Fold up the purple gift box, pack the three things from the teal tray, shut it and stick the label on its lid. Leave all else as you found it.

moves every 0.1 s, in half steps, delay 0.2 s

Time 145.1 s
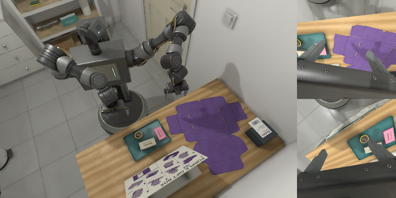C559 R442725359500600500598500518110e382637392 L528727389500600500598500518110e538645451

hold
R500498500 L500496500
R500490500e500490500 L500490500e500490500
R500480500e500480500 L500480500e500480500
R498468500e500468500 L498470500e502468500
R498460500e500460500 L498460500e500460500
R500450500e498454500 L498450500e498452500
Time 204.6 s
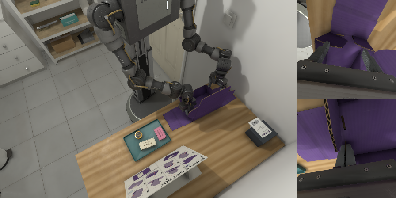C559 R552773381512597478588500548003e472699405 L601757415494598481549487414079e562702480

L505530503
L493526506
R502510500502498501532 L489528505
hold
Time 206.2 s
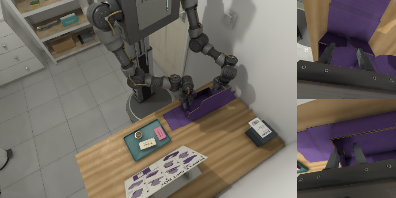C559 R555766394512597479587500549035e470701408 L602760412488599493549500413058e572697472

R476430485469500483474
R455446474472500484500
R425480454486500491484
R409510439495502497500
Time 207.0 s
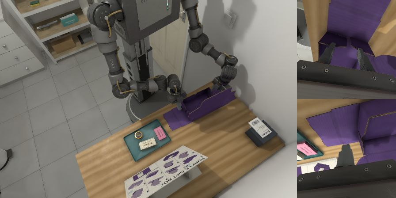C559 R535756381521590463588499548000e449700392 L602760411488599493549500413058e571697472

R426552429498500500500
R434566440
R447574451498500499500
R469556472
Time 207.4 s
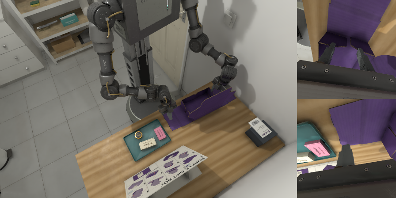C559 R520766367522590461587500548000e434699389 L602760411488599493549500413058e571697472

R489526486
hold
hold
hold
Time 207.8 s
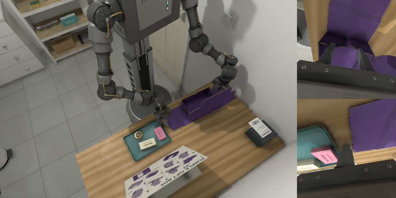C559 R514775362523589461587499548000e429698388 L602760411488599493549500413058e571697472

hold
hold
R504498501
hold
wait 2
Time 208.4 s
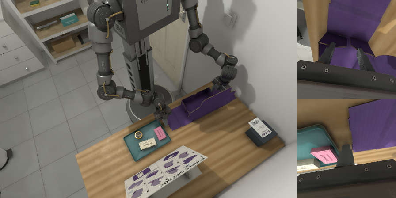C559 R514774362522589461587499548000e430698388 L602760411488599493549500413058e571697472

R498500509500506502500
R496502517500512502500
R498510517
R504518509
R514516505
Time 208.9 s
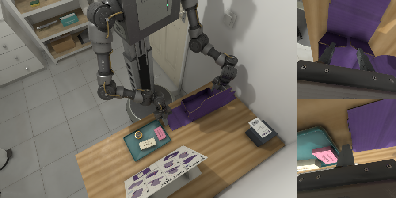C559 R514774364521589460589500545000e430698389 L602760411488599493549500413058e571697472

R523508509
R520500507
R514498505
R512488505
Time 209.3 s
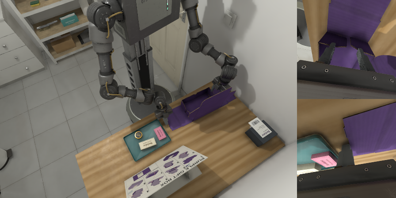C559 R515777366519589460590500544000e433699390 L602760411488599493549500413058e571697472

R514474505501500498500
R518460508
R525450510
R532448515504498491500
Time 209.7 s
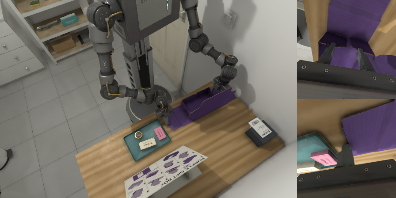C559 R516775366518589459590501543000e433699390 L602760412488599493549500413058e571697472

R537452518508498484500e490504509
R540460519510498475500e483508523
R540472519514498472500e481512531
R535504516515500468500e478512538
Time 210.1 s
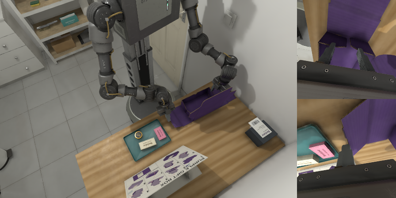C559 R519765367522589461590496543000e432699390 L602760412488599493549499413058e571697472

R528538512517500467500
R528570514513500468500
R532574515510500473500
R529558518506500482500
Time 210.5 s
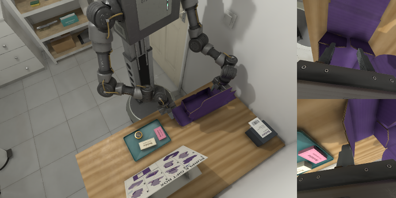C559 R525765370539586469587475542000e428701396 L602760412488599493549499413058e571697472

R531530509
R520494506
R516474506
R521458509497500505500
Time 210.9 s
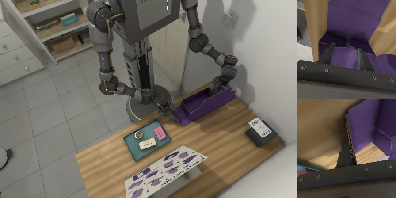C559 R530775373551582473583462540000e431703400 L602760412488599493549499413058e571697472

R525450510496500509512
R529446511493500514500
R529448511491500521532
R532452513488500526500
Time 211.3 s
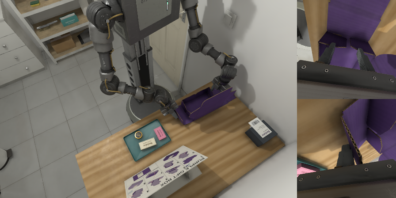C559 R533768374548583471584465540000e432703400 L602760412488599493549499413058e571697472

R536458514485498530537
R540466513485498532500
R544472510487500532516
R550480511489502523500
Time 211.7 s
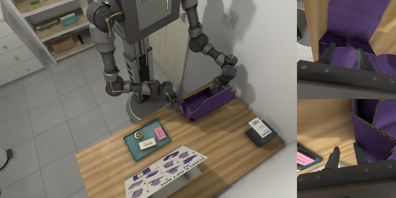C559 R537759376536587465588480543044e441702396 L602760412488599493549500413058e571697472

R558490517492502516500
R563506522
R568516525
R554532526498498499500
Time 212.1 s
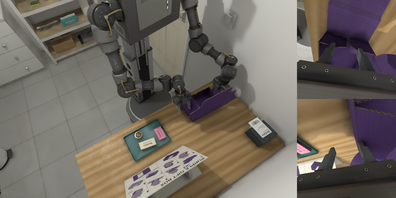C559 R546755379522588458590498543059e458699391 L602760412488599493549499413058e571697472

R534544523493498498485
R511558514494500501500
R499564504495500505466
R489560496496500509500
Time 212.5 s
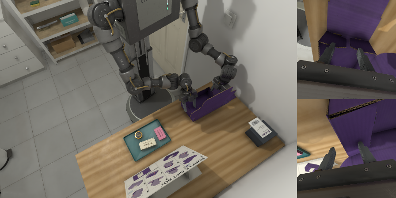C559 R555759383522587456590500543060e469697395 L602760412488599493549499413058e571697473

R483552490496500511490
R486532491496500511490
R487518491498500509483
R490510492
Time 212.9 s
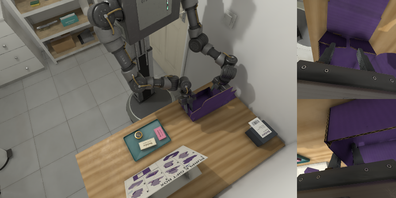C559 R554769384518586453590504543029e472698399 L602760412488599493549499413058e571697473

R489506490
hold
hold
R494504491497502505496
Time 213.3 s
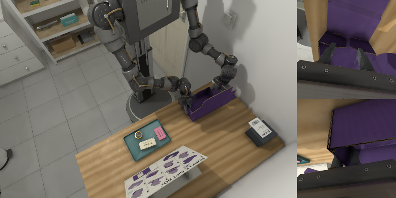C559 R553771383517587453589506544016e472698399 L602761412488599493549499413058e571697473

hold
R494502493
hold
hold
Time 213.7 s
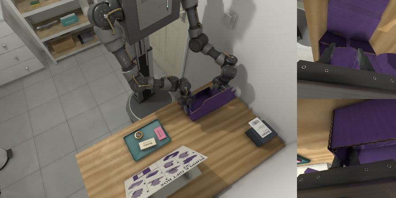C559 R553771383517587453589507544015e472698399 L602761412488599493549499413058e571697472

hold
R496510493
R496518493e505498497
R496524493e506498501
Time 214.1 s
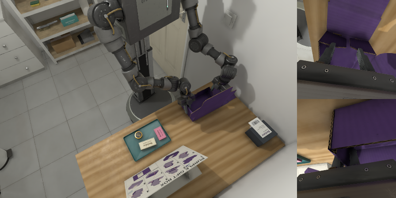C559 R553771383516586452589507544014e472698399 L602761412488599493549499413058e571697472

R496526493
R497526495
R497526495
R497528495
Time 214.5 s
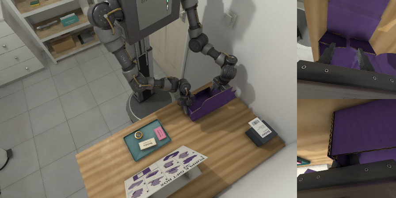C559 R553773383517586452590507544014e473698399 L602761412488599493549499413058e571697472

R497530495
R497532495
R498534492
R498530492496500499506
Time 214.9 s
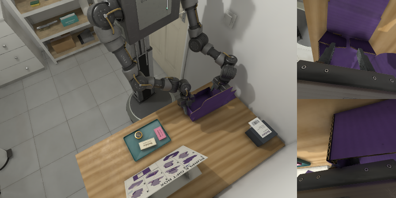C559 R553775383515587454590508543015e474698400 L602760412489599493549499413058e572697473

hold
hold
hold
hold
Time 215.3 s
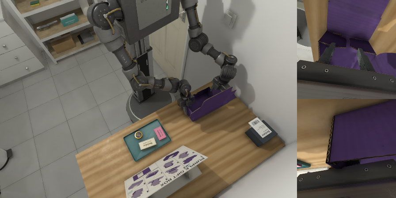C559 R552775384515588455590507543015e474698401 L602760412489599492549499413058e572697473

hold
L505504497
hold
L505506497500500500500
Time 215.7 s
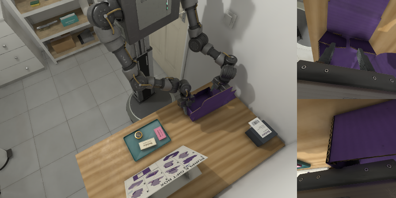C559 R552775384515588455590507543015e474698401 L602760412488599492549499413058e572697473

hold
R500528492492498500500
L503504497
hold
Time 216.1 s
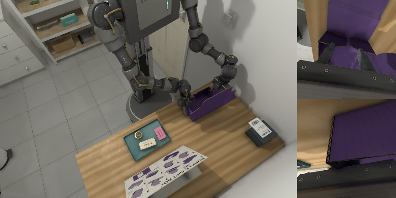C559 R552776384515588455590507543015e474698401 L602760412488599493549499413060e571697472

hold
hold
R504514489492496500500 L503504495500500500512
R509502487492494500500 L503500495498500499500
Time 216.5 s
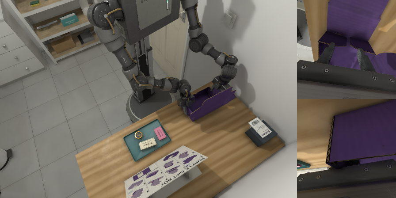C559 R553776384515588455590507543015e474698401 L602760412488599493549499413060e571697472

R509492487 L498480500484500492500
R505488488 L493462506470498485491e424532537
R493488487 L498464509476482487500e433528539
R481492482496500501500 L508478506492464494482e470516528
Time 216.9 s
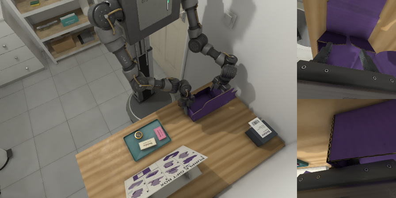C559 R554775382517587454589507546014e473698400 L602759412490599490548496413072e569698473

R473500472 L516494498504452499500
R470504462499498502500 L521504493506448501491
R467504456 L520504491504448499500
R460502454498498500500 L519502495501448498492
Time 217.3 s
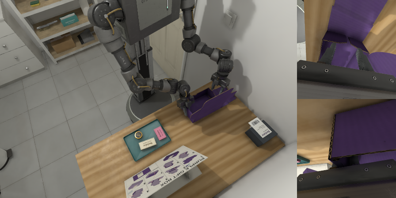C559 R551773379517587453588508546013e470698397 L603754413499598480563485424054e561702478

R456500453498498500500 L516502498499450496500
R458498452498498500500 L514502497497450497491
R460500452 L515504494495450495500
R462504454498498500500 L517504494491450496491
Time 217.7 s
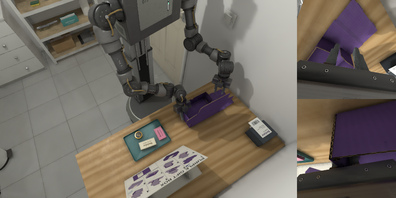C559 R544774371518587453588508547013e462698392 L607754411506598483585486450037e564703482

R463504455 L518506496488452495500
R466502459499498502500 L516504496486454495491
R471500466 L513504495485456497500
R477500473e479494482 L513506495484456500491
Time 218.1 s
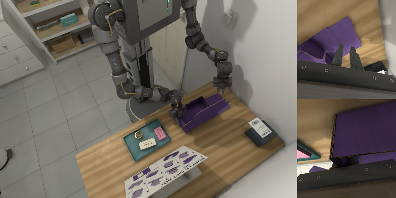C559 R537774362518587453587508548013e454698388 L610755410515597482596481481019e568703488

R486504483498500500500e489494486 L513508495480456501500
R494510491 L515510494478456501500
R500516498 L523522492476458504500
R498518500 L531538493475460508500
